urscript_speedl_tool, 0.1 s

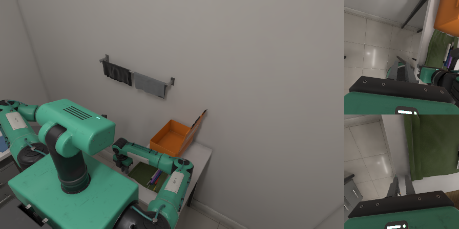R -181 1045 759, 8 100 -3, 87 -8 -48, 19. L -299 922 854, 30 95 12, 85 -21 -48, 20. Base. Camera 1063, 6 61 79, 99 -10 0

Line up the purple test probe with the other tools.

speedl(in_tool([0.017, 0.047, -0.126, 0.26, -0.01, 0.00]), a=5) # right
rq_move(204) # right
speedl(in_tool([0.000, 0.000, 0.000, 0.00, 0.00, 0.00]), a=5) # left
rq_move(208) # left
set_base([0.000, 0.000, 0.00])
